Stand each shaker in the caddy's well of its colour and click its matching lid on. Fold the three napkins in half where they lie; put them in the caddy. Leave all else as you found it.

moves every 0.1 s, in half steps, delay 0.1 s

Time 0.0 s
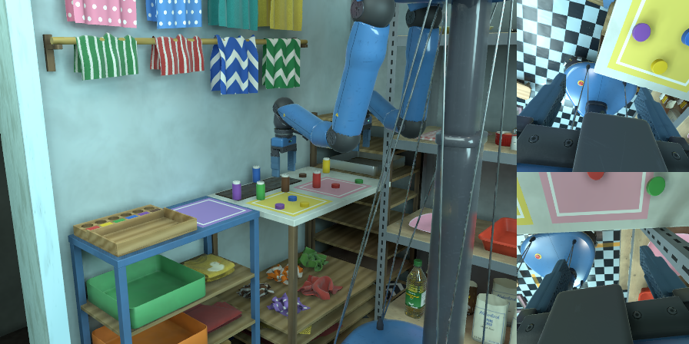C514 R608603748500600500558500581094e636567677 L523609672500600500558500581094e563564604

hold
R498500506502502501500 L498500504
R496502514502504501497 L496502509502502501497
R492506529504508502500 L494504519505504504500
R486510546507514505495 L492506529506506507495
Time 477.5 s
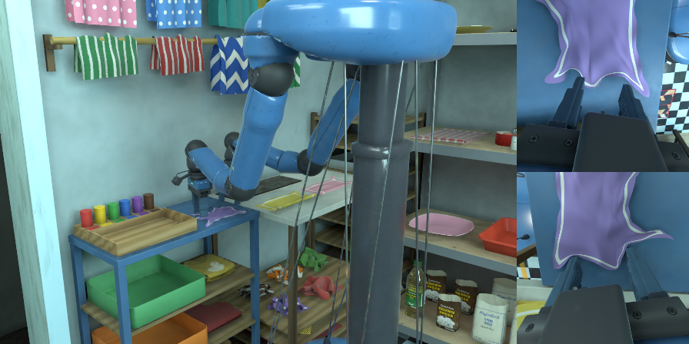C514 R471643695491599487412498548061e545596661 L448644665502600502548501412048e487598596

R476498509511474496500 L489498521499496502500
R477498512511476496500 L489498521
R475500513509476495500 L488498519499496502500
R476500511508476497500 L488498519497496501500
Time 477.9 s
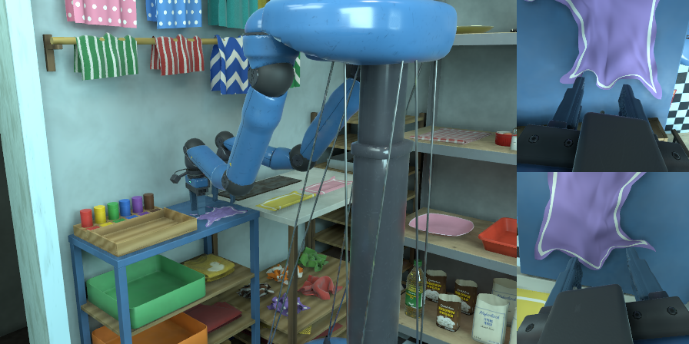C514 R466642698496600493405499530061e539592663 L445643670501600501550501413048e485595600

R480498511508478497500 L490498518
R483498510508482497500 L491498516500498500500
R487498505505488498500 L493498510
R492498503503492499500 L497498507499498502500
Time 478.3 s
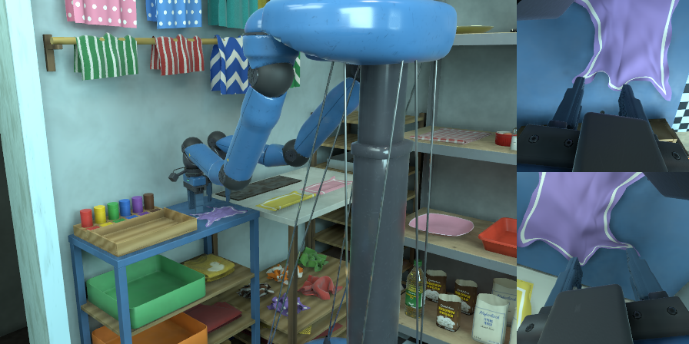C514 R461642700500600498401500514061e533588664 L443643673501600500552500415048e483592604

hold
R500500500
hold
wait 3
L500498496
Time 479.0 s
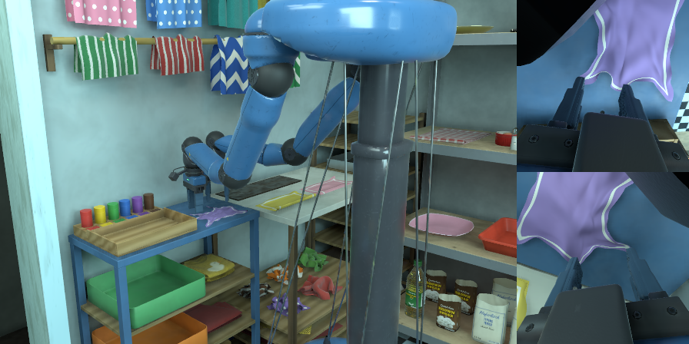C514 R461642700500600499401500512061e532587664 L442643674500600500553500415048e482591605

hold
hold
hold
R503502499 L502502501502498501496
R503506497502498501500 L502504501502496501500
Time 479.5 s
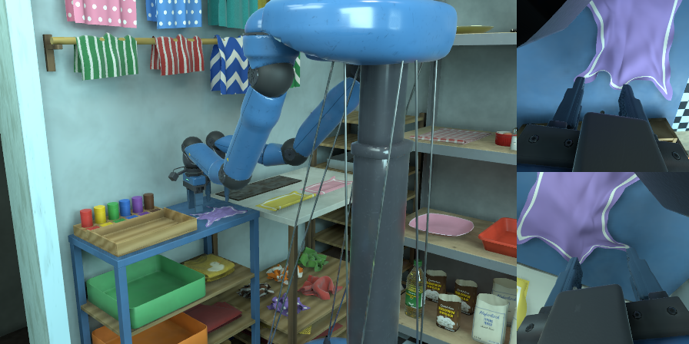C514 R461642700500600499401500512061e532587664 L442643674500600500553500415048e482591605

R504512495 L500510500500496500500
R504516495500498500500 L499514502500494500506
R503514499 L499514502
R500510500 L500512500
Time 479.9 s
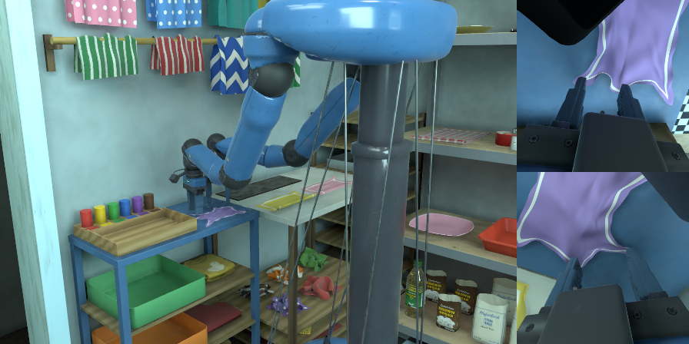C514 R462645699500600500401500511061e533589664 L443645674500600500556500417044e483592605

R500510500 L501512498
R500510500 L500512500
R500510500 L500510500
R500510500 L500508500
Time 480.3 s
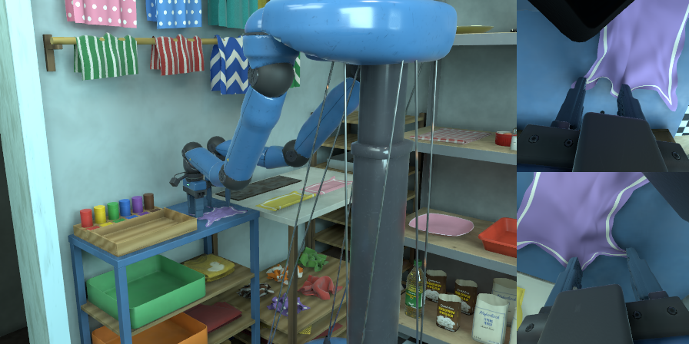C514 R462647699500600500401500511061e533589664 L442648674500600500556500417044e483592605

R500508500 L500510500
R500506500 L500508500
R500508500 L500510500
R500512500 L500514500
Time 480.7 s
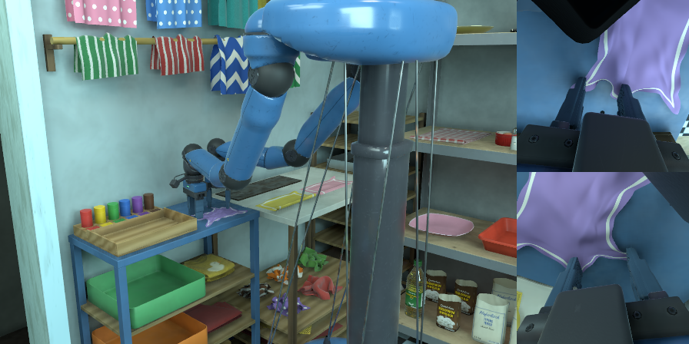C514 R462649699500600500401500511061e533588664 L442649674500600500556500417044e483592605

hold
hold
R500514500 L500516500
R502516501 L500518500500500500505
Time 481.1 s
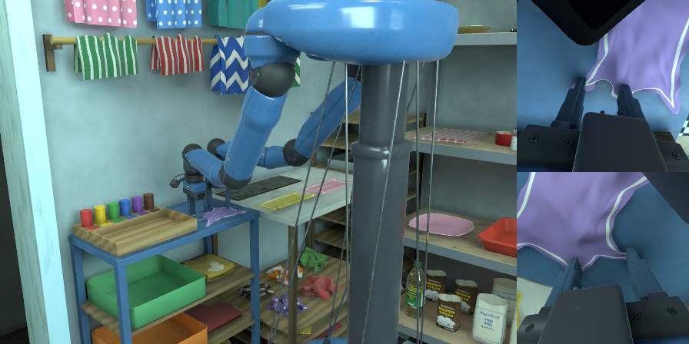C514 R462649699500600500401500511061e533588664 L442649674500600500556500417044e482591605

R503516503498506499500 L497518497500496500500
R505516509498512499507 L493518495500492500510
R507516514500514500500 L492518492500492500500
R509516515500514500500 L492520488498492499506
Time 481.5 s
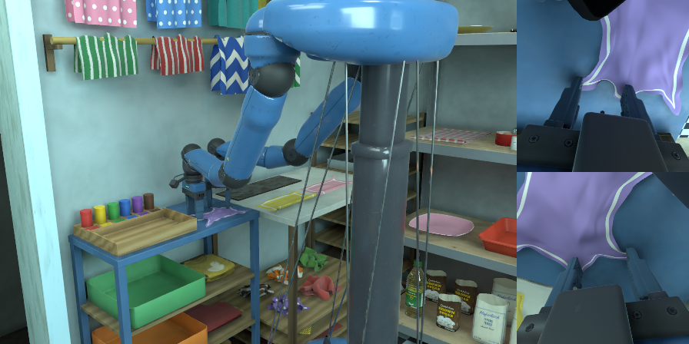C514 R462649700500600499401500516061e533588664 L442649674500600500559500419053e482591605

R509516515500514500500 L490518487500492500500
R511516514501514498508 L491518485500492500506
R511516516501514498500 L491520485499492502500
R511516514500512500500 L491520485497492501506
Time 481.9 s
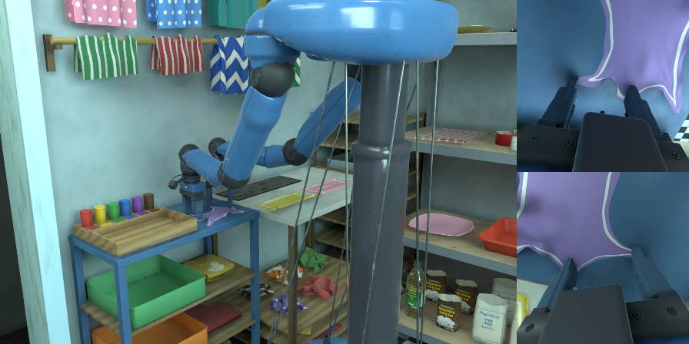C514 R463649703500600500404500527074e533588665 L440649673501600501564500423063e481591605

R511516516500512500500 L489520484497492501500
R511516516500514500507 L490518487500494500506
R511516516500514500500 L489518486499494502500
R511516514501512498500 L491518485499494502500
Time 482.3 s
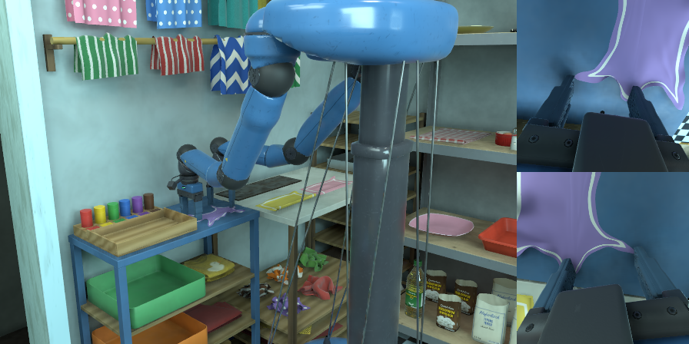C514 R464649705500600499407500537080e533587667 L439649672501600501568500427073e481591604

L492518488499496502500
R506516507502502501500
R507516505
hold
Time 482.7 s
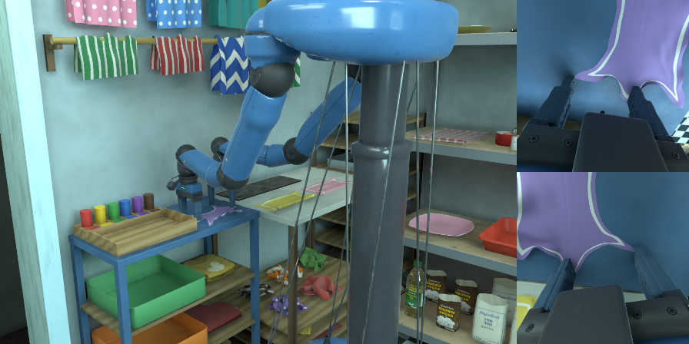C514 R464649706500600499409500542080e533587667 L438649671501600501571500429073e481592604

hold
hold
R505516504499498497500 L497518492498500499500
R505516504498498495500 L497518492494500498500
hold
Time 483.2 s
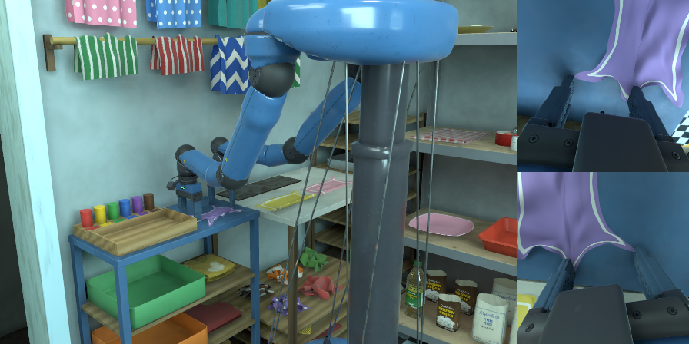C514 R465649706500600498409501541080e533587667 L438649671502600501571499429074e480591604

hold
hold
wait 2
R505510504502502496500 L496512494497500501500
R506504502503502499500 L496506494499500502500
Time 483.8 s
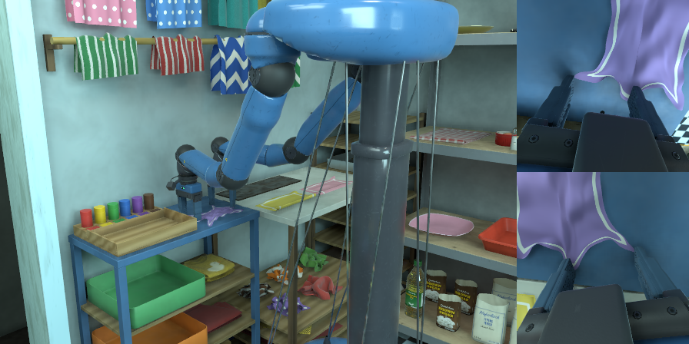C514 R465649706500600499409501540081e533587668 L438649671502600501570499429074e480591604

R504498502 L498500495
R502490501 L498492495
R501478498500500500500 L499484497499500502500
R502472494500498500463 L502478501499500502469
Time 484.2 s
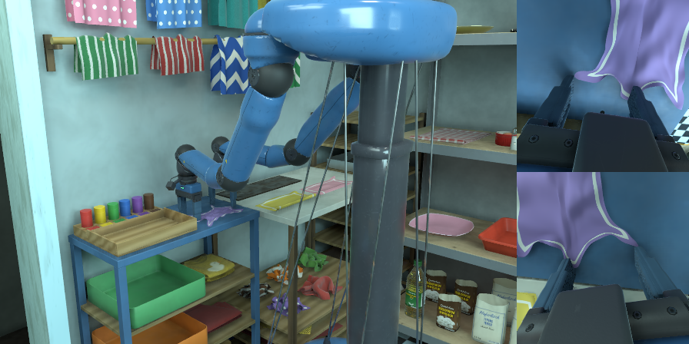C514 R465648707500600500409500541081e534588667 L438648670501600500570499429074e481592603

R503480493500486500500 L506482501500508500500
R504492491500474500500 L508486501500518500500
R502498490500468500500 L509494500500522500500
R503498488500468500500 L509496500500522500500
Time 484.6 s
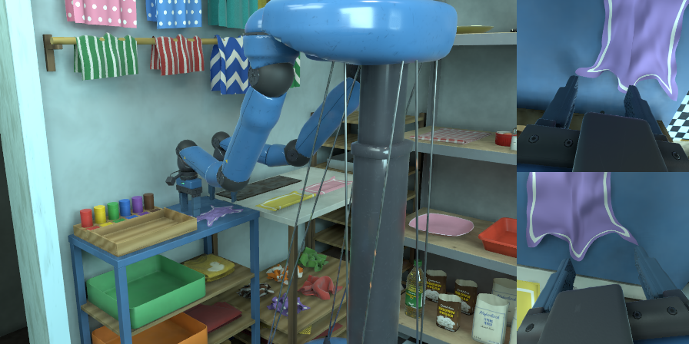C514 R466644705500600500405500532076e535589666 L438644670500600500565500424056e481592603

R504498486500468500500 L511498500500524500500
R506500487500468500500 L511498500500524500500
R506498487500468500500 L511500500500524500500
R504498486500468500500 L510498502500522500500
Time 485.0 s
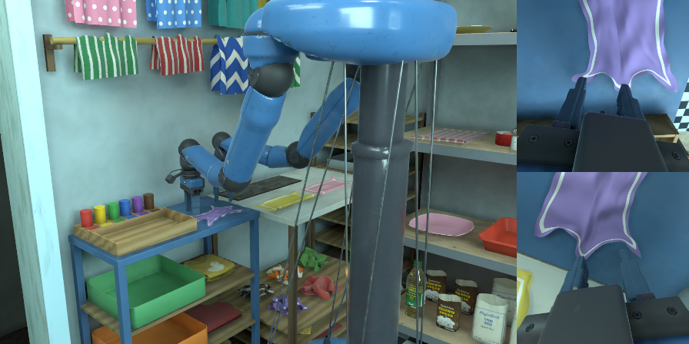C514 R466644703500600500400500507044e536590664 L441644670500600500551500414043e482593602

R503498488500468500500 L508498501500522500500
R505498489500470500500 L508498501500522500500
R504500491500478500500 L506498501500516500500
R503500493500486500500 L504500500500510500500
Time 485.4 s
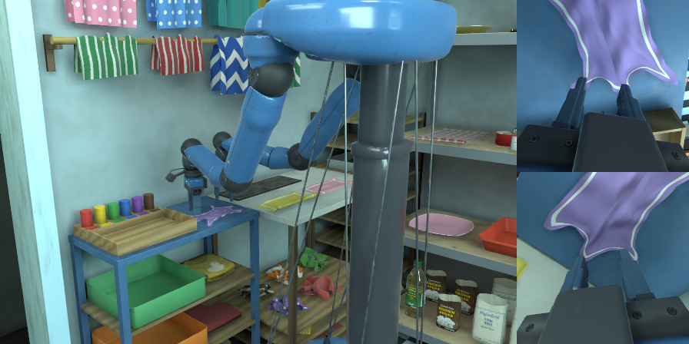C514 R467643700500600500402500482044e538592663 L443643670500600500535500406043e483593602

L503500499
hold
hold
hold
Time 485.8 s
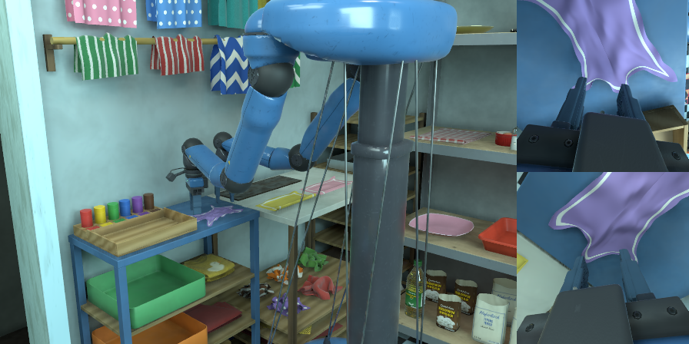C514 R468643699500600500403500476044e538592662 L443643670500600500531500405043e484594602

R498500499500502500505 L501502498
R494502498500504500500 L499504497
R493506495500508500500 L497510497
R492510494500510500500 L499514497
R495512496500506500505 L501512498
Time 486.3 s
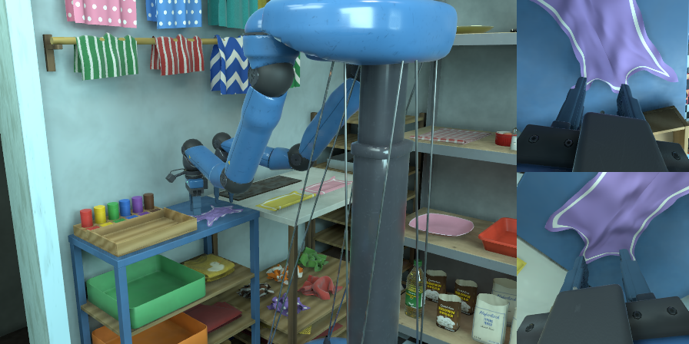C514 R467644699500600500402500480044e537592662 L443644670500600500531500405043e484594602

R498512499500502500497 L501508498
R500514500 L500508500
R500512500 L500510500
R500512500500500500507 L500512500
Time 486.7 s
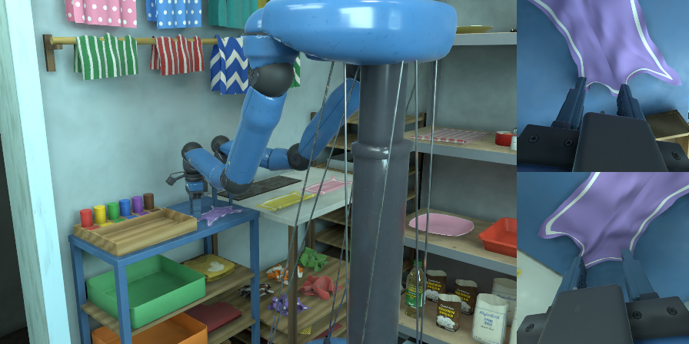C514 R466647698500600500402500482049e537591662 L443647670500600500531500405043e484594601

R500510500 L501512498
R502508501 L500508500
R503508499 L500506500
R500508500 L500510500
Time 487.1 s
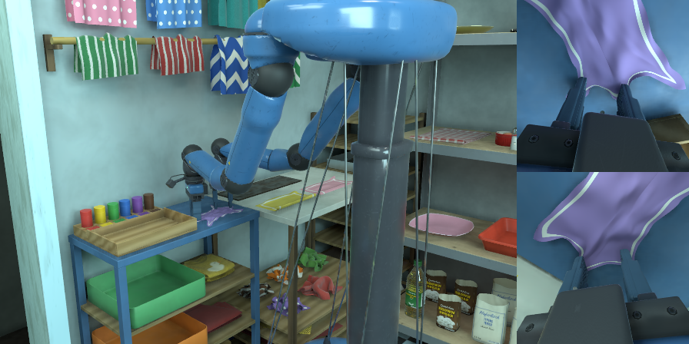C514 R466649698500600500402500482046e537591662 L443649670500600500531500405043e484594601

R500512500 L500514500
hold
hold
R500514500 L500516500
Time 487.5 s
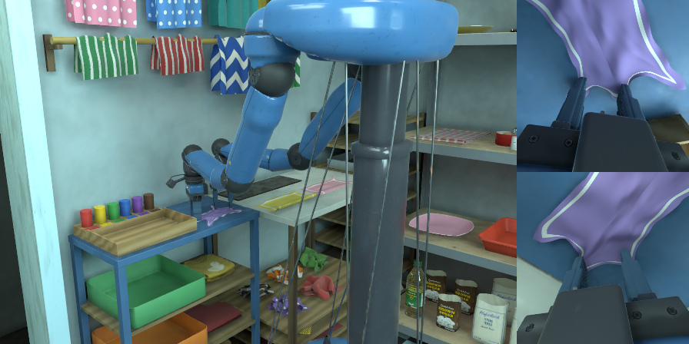C514 R466649698500600500402500483046e537591662 L443649670500600500531500405043e484594601

R500516500 L500518500
R501516503498508499500 L498518499500496500500
R499516506498516499506 L496518498500490500507
R501516507500518500500 L494518498501486498500
